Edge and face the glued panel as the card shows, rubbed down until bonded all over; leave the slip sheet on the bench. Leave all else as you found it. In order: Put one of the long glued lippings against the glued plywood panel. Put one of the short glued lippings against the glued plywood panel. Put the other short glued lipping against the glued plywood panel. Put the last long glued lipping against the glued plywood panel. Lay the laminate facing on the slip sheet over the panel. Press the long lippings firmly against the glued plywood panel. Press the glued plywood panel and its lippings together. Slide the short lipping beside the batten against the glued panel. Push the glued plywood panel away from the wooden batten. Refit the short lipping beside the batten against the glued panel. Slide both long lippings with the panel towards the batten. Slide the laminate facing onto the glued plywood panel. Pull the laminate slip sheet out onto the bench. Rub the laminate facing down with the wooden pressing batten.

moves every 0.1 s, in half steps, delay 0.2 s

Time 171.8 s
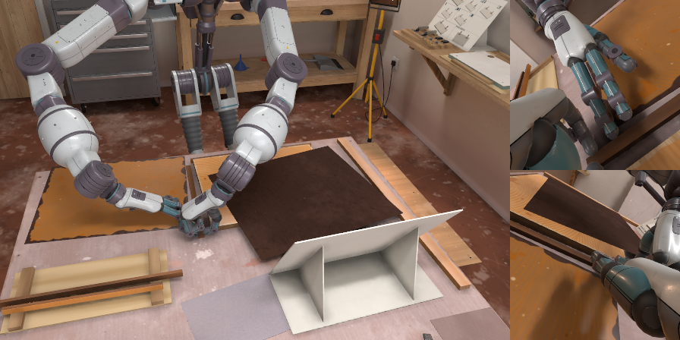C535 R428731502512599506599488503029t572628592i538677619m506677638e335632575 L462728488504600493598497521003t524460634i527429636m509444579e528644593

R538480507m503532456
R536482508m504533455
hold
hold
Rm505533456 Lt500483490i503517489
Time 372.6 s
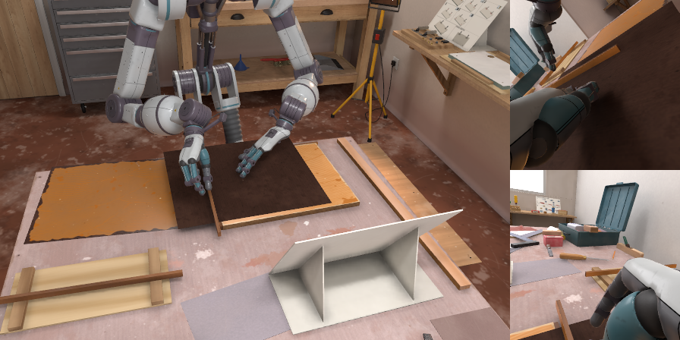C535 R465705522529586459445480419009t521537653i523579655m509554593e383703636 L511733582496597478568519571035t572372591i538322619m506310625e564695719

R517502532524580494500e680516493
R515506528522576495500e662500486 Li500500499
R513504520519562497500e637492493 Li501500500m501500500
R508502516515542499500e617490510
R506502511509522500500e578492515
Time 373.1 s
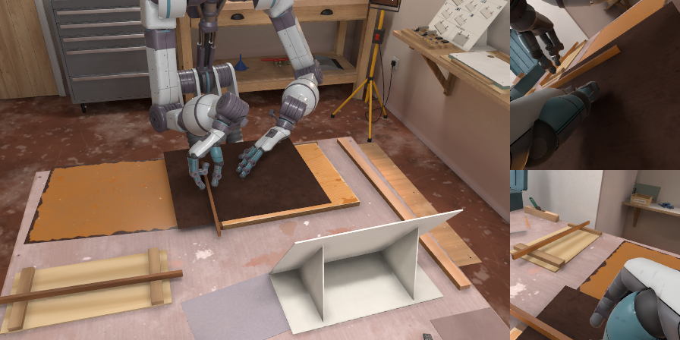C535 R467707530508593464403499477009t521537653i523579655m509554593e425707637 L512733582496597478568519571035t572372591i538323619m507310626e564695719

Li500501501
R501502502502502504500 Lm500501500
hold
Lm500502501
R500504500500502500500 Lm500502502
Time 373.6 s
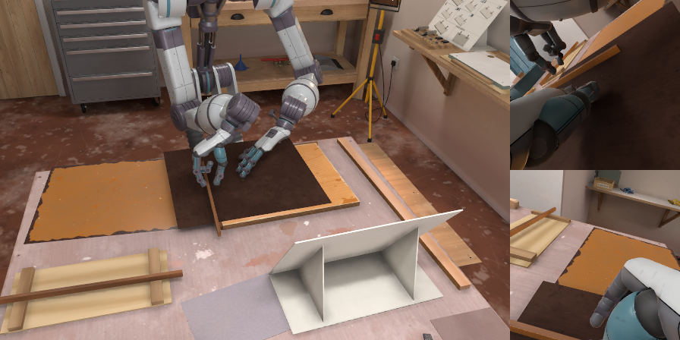C535 R467707531504595468401500486009t521537653i523579655m509554593e435706639 L511733582496597478568519571035t572372591i538323619m507310625e564695719

R499508498 Lm500503503
R496518497500504500500e492500498
R495526496500506500500e486502494 Lm499503504
R495530496e484502495
R496528497500504500500e482502496
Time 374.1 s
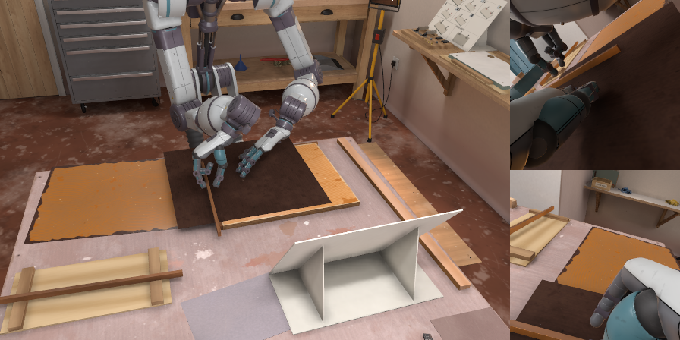C535 R467711531503595468401500489009t521537653i523579655m509554593e434706638 L511733582496597478568519571035t572372591i538323619m506311626e564695719

R499526498e482502496 Li500501501m500501502
R499526498e480502497
R497520499e482502496 Li499500500m500501501
R500512500e484502495 Li499500500m500501501
R501508502e489502497 Li500499500
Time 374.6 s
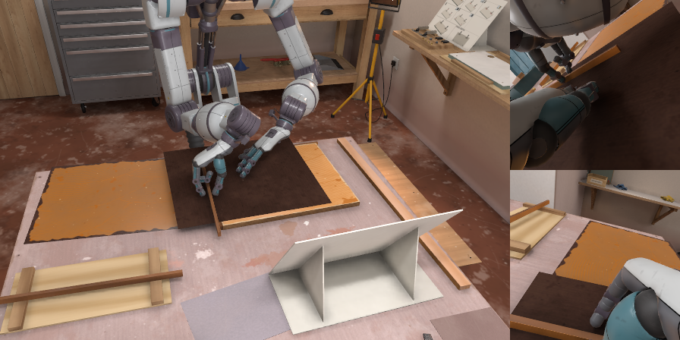C535 R466718530502594467400499491009t521537653i523579655m509554593e429707637 L511733582496597478568519571035t572372591i538323620m506311626e564695719

hold
hold
R499504498t498498500 Li501500500
R499502498t498502500i500497500 Li500500499
Ri501496500 Lm501501501
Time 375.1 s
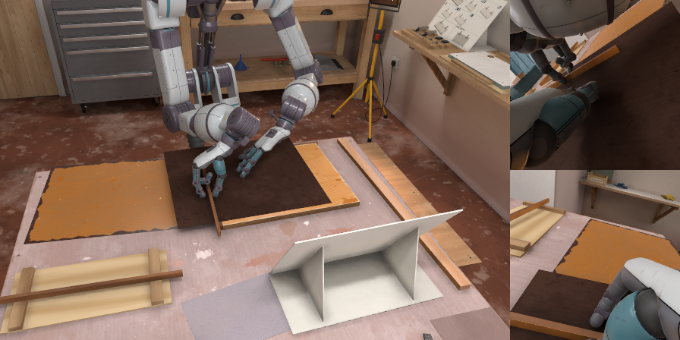C535 R466718530503594467400500491008t522538653i523579655m509554593e428707636 L511733582496597478568519571036t572372591i538322619m506310626e564695719

Li500499499
Rt499504500i500496500 Li500501501
Ri500496500
Rt499504500
Rt499504500i500496500
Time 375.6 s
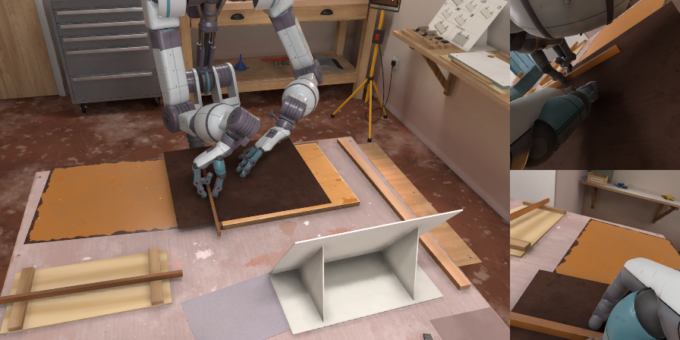C535 R467718530503595467400500491002t522541653i524572655m509554593e428707636 L511733582496597478568519571035t572372591i538322619m506310626e564695719

Rt499504500i500496500
Rt499505500i500496500
R499504498500500500500t500503499i501498499
R497502499501500497500t500507498i501494498m500500498 L500506500504500498500
R497502499502500495500t501511496i502490496m500499496 L502508499504500495500m500502502
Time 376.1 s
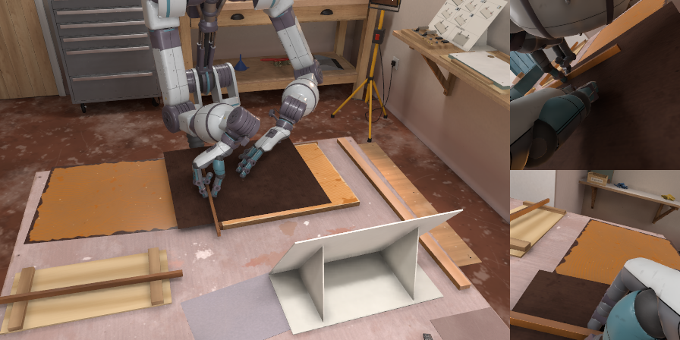C535 R467718530503594467400500491000t522543654i524570655m509554593e428707636 L511733582496597478568519571035t572372591i537323619m506310626e564695719

R497500499501500493500t500510497i501491497 L502510499504500495500
R500498500499500494500t500505498i500495498m500500496 L501514502506500494500i500501502
Rt500504499i500496499m500500496 L501518502508500494500m500503504
R500500500502500499500m500500496 L501518502i500503504
Rt501504499m500500496 L500518500508500494500i501502503
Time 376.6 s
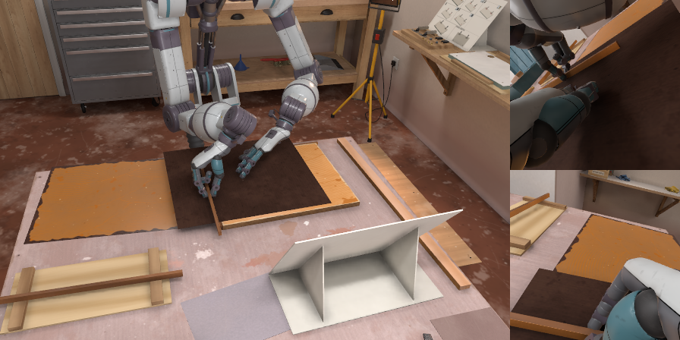C535 R466718530508594467401505491000t521544653i524570655m509554587e428707638 L512734582497598479568518571038t572372591i537320616m506308622e564695718

Rm500500497 Lm501507508
L500514500i501504505
Rm500501498 Lm501508509
Lm501509510
Li501505505m501509511
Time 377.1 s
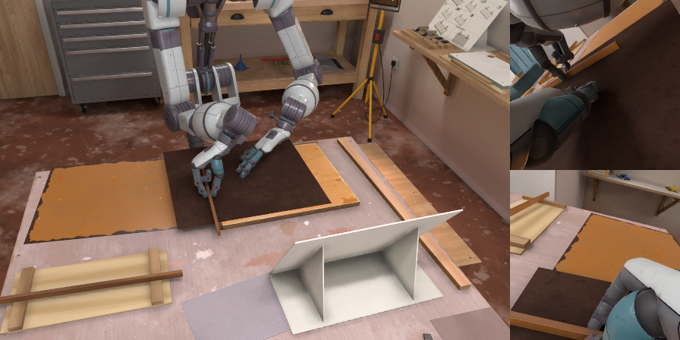C535 R466718530508595468401505491000t522544653i524570655m509555582e428707638 L512735582496597478568519571038t572372591i537319616m506307622e564695719

Lm501510511
Li501506507m501510512
Li501507508
Lm501511512
Li501508509m501509510
hold
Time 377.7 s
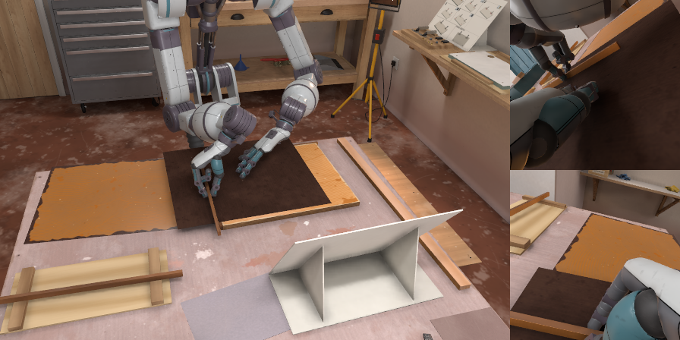C535 R466718530508595468401505491000t522544653i524570655m509555582e428707638 L511734582496597477568519571037t572372591i537321618m506309624e564695719

Li501508509m501510511
R502498499
Li501509509
R501500497
Lm501510510
hold
Li501509510m501511510
Lm501511511
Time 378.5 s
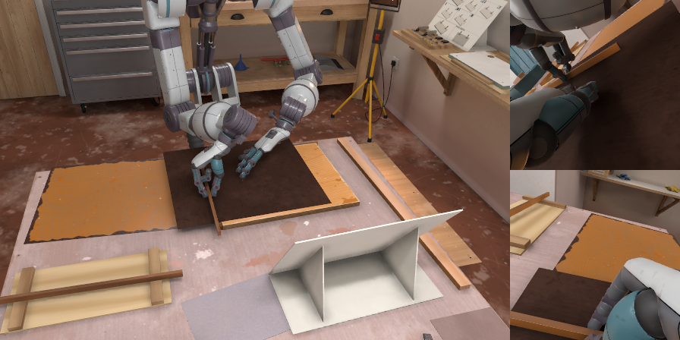C535 R466718530508595468401505491000t522544653i524570655m509555582e428707637 L511734582496597477568520571036t572372591i537322619m506310625e563695719

hold
Lm501512512
hold
Rt500502499i500498499
R500502500t499500500i500499500
Rt500499500i500501500 Li502509509
Ri500501500 Lm502512512
Rt501499500i500501500 Lm502512513
Ri500502500
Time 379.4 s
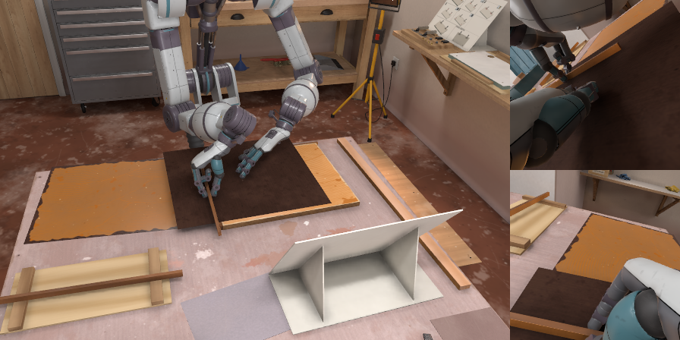C535 R466718530508595468401505491000t521542653i524571655m509555582e428707638 L511734582495597477568520571035t572372591i538323619m506310625e564695719

Rt500497500i499503500
Lm501512512
Rt500498500i500503500m500500503 Li501508509
Rt500505500i501496500m500499511
Ri501495500
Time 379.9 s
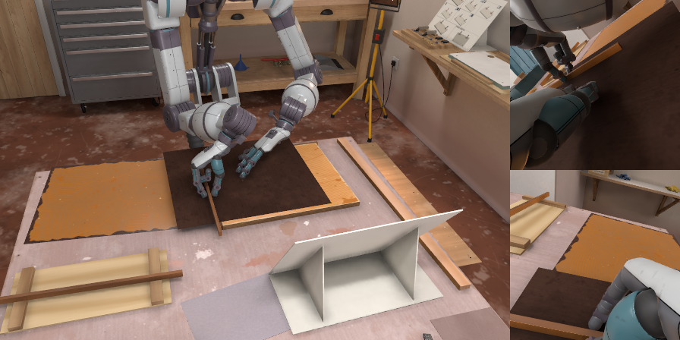C535 R466718530508595468401505491004t521540653i524574655m509555582e428707638 L511734582495597477567520571035t572372591i538323620m507311626e563695719

Rt500506500 Li500508508
Rt500503500i500496500 Li500507507m500511511
Rt500504498i500495498
R502502499t501508497i501491497m500500497
Rt501512496i502488495m500499496
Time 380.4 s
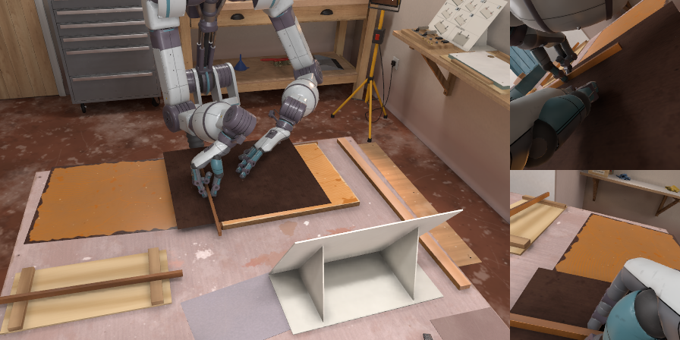C535 R466718530508594468401505491000t521544654i524570656m509554593e428707638 L511734582495597477568520571035t572372591i538323620m506311626e563695719

Ri502489496 Li501508508
Ri502489496m500500496
Rm500500496
Rm500500496
Rm500500496 Lm501511511
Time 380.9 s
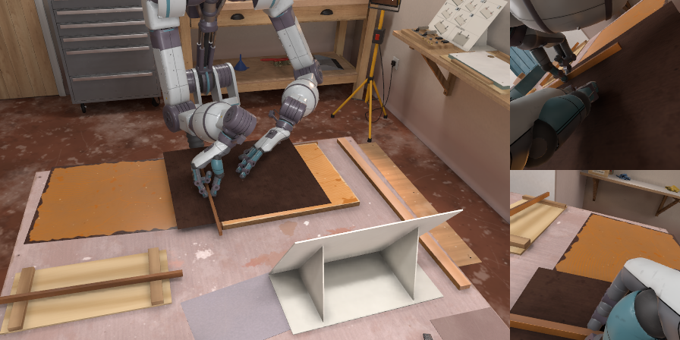C535 R466718530508595468401505491000t521545653i525569655m509554587e428707638 L511734582495597477568520571035t572372591i537323620m506310626e564695719

Li501507508
R501498497m500500496
R501490497
R500478500m500501497e513498502
R500468500e530496509 Li501507507
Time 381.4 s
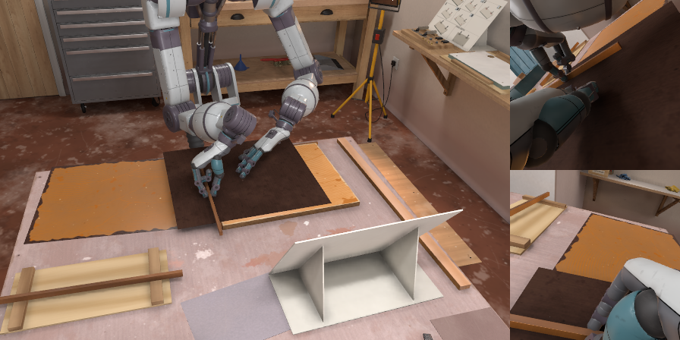C535 R466717530508594468401505491000t521545653i525569655m509554581e429707637 L511734582495597477568520571035t572372591i538323620m506310626e564695719

R503462496500496500500e529496503
R504462491498490501500m500501499e509498491 Li501507507
R505470479498478501500e473500476
R507482467498462501500e438502460
R507492458499450503500e416500457
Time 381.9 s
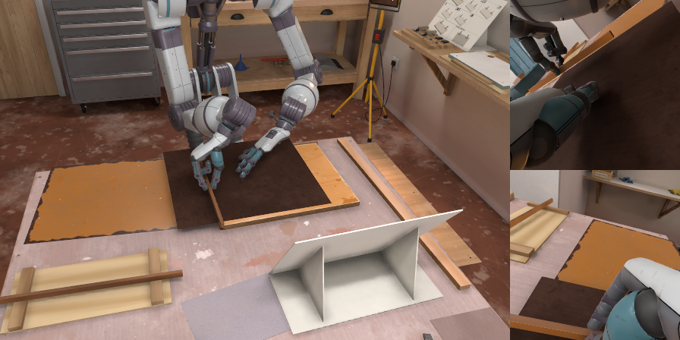C535 R467708529510594468401505485000t521545653i525569655m509555579e431706636 L511734582495597477568520571035t572372591i538323619m506310625e564695719

R507498453500444500500e415498464
R510498451499440498500e422494469
R510502451500440500500e423492471
R510500451497440499500e423488466
R511500449497440499500e422484464
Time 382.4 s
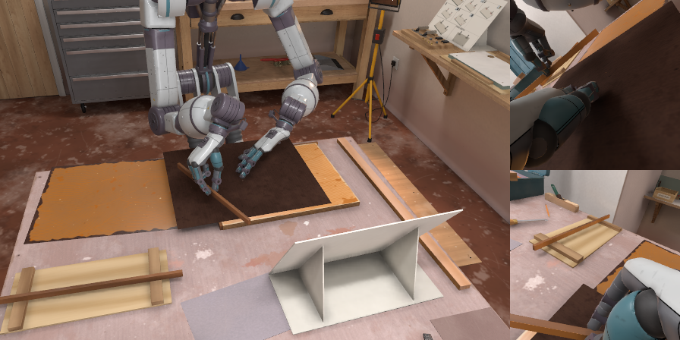C535 R470706517522595477423503436000t521545653i525569655m509555579e410705625 L511734582495597477568520571035t572372591i538323619m506310626e564695719

R509500450499440498500e425480461 Lm501512511
R511498449499440498500e426474455
R515500451499440498500
R522500456498442496500 Lm501512512
R543500470498446496500
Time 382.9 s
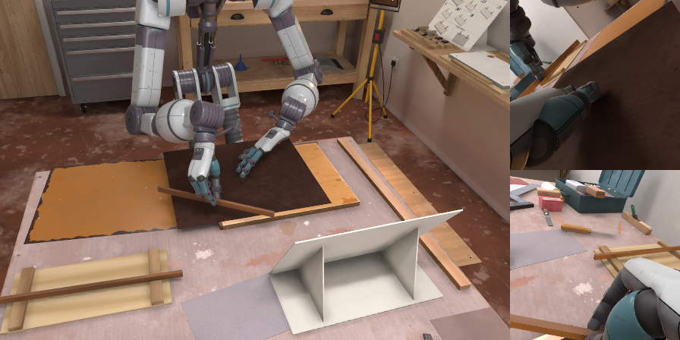C535 R474706504530595491468501405000t521545653i525569655m509555579e392699612 L511734582496597477568520571035t572372591i538323619m506311625e564695719

R572502491499452498500
R600504513499458498500 Lm501513513
R621506526501464497500e540494469
R631508532501466497500
R633506533501466497500
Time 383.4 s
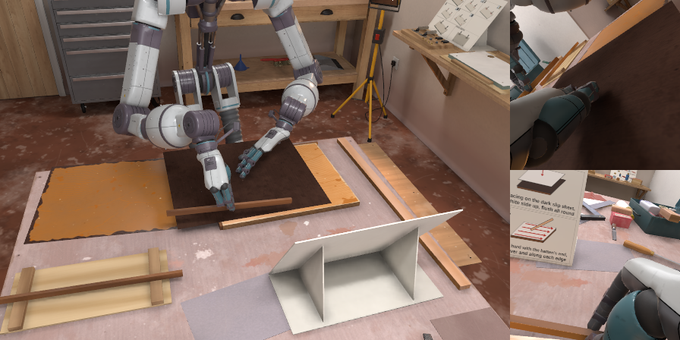C535 R492706503531595502508500400000t521545653i525569655m509555579e393694601 L511734582495597477568520571035t572372591i538323619m506311625e564695719

R634506535501466497500
R632506536501466497500
R630508540501462497500
R626506546502458499500
R620506554502452499500e559476466
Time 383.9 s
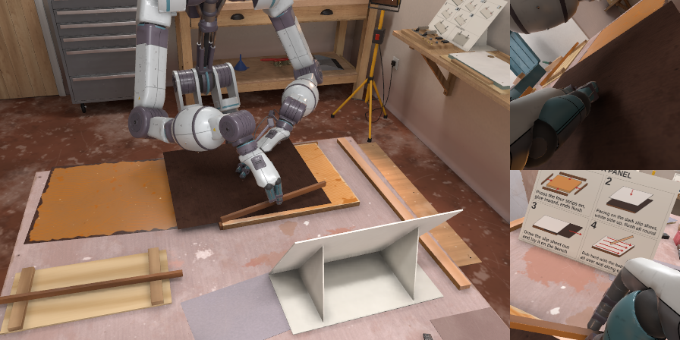C535 R527707514529595512539500408000t521545653i525569655m509555579e413692593 L511734582496597477568520571035t572372591i538323619m506311626e563695719

R612504561501446497500e554474465
R609504564501444497500e545460449
R609504569501442497500e551452443
R605502569502440499500e568454457 Li501507508
R602506572504440498500e586460474 Lm502513513
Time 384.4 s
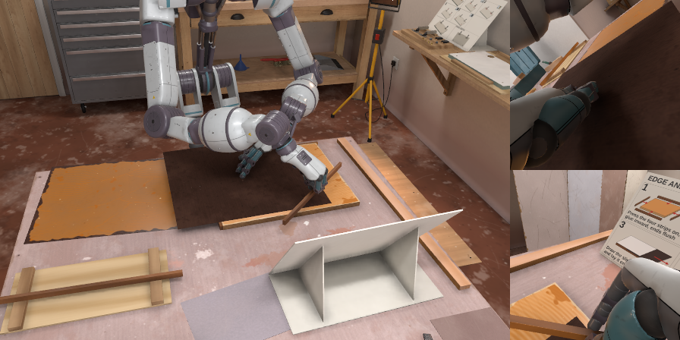C535 R558709530520595524577500436000t521545653i525569655m509555579e428682581 L511734582496597477568520571035t572372591i538323619m506311626e563695719

R597506575504442498500
R586506576504442498500
R576506582504442498500 Li501507507m501512513
R564508586502444499500t502512497
R548510586502454499500e562472506
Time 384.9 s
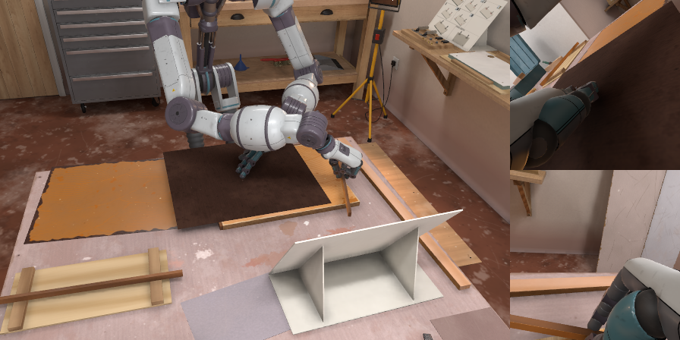C535 R582710551504595532599501486000t521545653i525569655m509555579e452672578 L511734582495597477568520571035t572372591i538323620m506311626e564695719

R526510579502468499500e529480496 Lm501512512
R508516557502480499500e506496499 Lm501511512
R497528533 Li500507507
R497536515 Lm501512512
R498538505 Lm501515515
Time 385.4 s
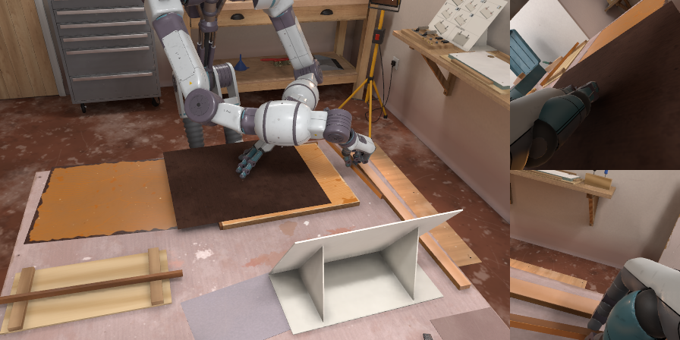C535 R590714571494595531598500519000t521545653i525570655m509555579e460669579 L511734582495597477568520571035t572372591i538323619m506310626e564695719

R500532500 Lm501515514
R500524500 Lm501513512
R502512499
R502506499 Li500506507m501511511
Lm501511511
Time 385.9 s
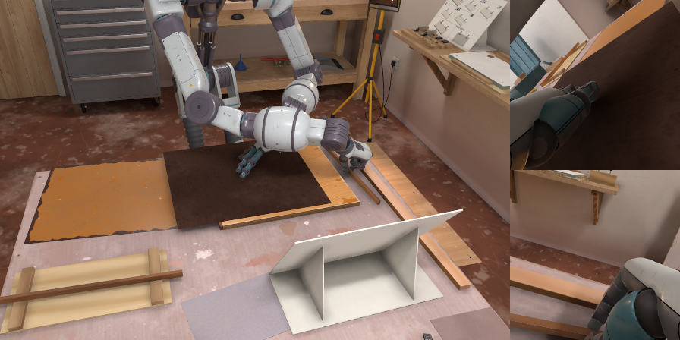C535 R589721572494595532598500519000t521545653i525570655m509555579e461671581 L511734582495597477568520571035t572372591i538323620m506311626e564695719

hold
hold
R495502498500498500500
R490502498500496500500
R488500499500494500500
R487500500501494502500 Li501507507
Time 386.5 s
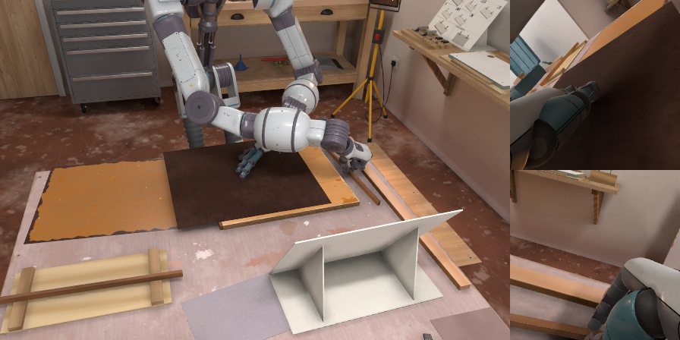C535 R589721572494595532598500520000t521545653i525570655m509555579e460671581 L511734582495597477568520571035t572372591i537323620m506310626e564695719

R488502502501496502500
R491502505500498500500
R493502508500498500500 Li501506507
R497502511
R498502510
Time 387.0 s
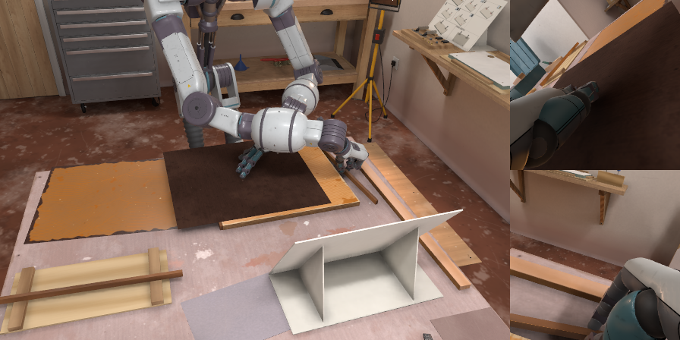C535 R585721573492595531597500524000t521545653i525570655m509555579e458672580 L511734582495597477568520571035t572372591i538323619m506310626e564695719

R499502507 Lm502511511
Li501506506
hold
hold
R500502500
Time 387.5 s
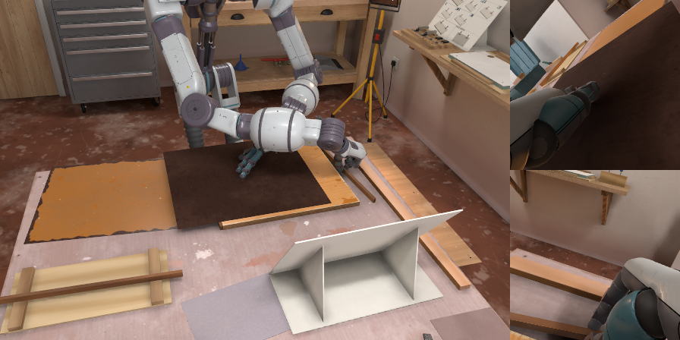C535 R585722575492595531597500524000t521545653i525570655m509555579e457673581 L511734582495597477568520571035t572372591i538323619m506310626e564695719

R500504500
R499508498
R501508497
R502508499
R502510499
R502502499 L502502499500500500500
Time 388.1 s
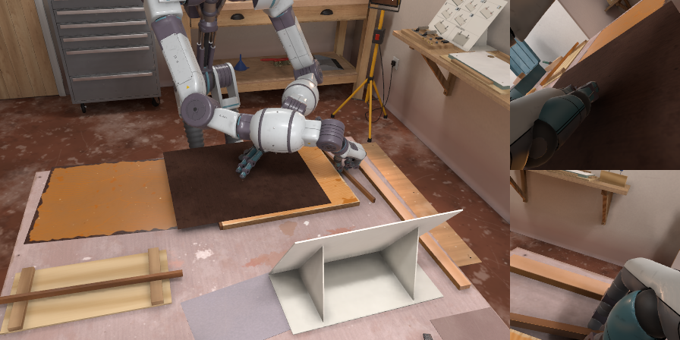C535 R585722575492595531597500524000t522545653i525569655m509555579e457673581 L511734582496597477568520571035t572372591i538323619m506310626e564695719

Lm501512511
L502504499
hold
Li499501501m500504504
Li499500500m500503504
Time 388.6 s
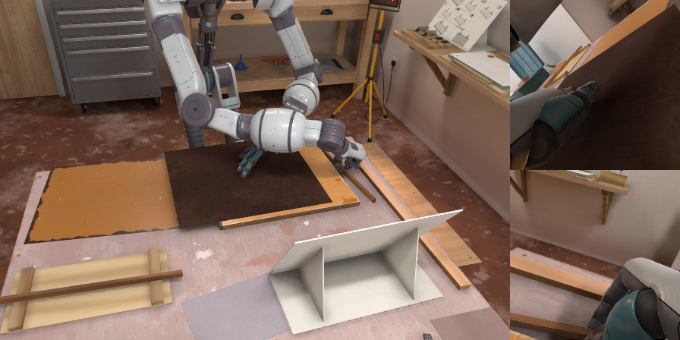C535 R585722575492595531597500524000t522545653i525569655m509555579e457673581 L511733582494597475567523570030t572372591i539327624m507316631e564695720

Rt502510497i501490497 Li499499499m500502503
Rt501505499i501496499 Lm500502503
R497502499t500499500i501500500 Li499499499m500502502
Ri500501500 Li499498498
R500502500t500499500 Lm499503502
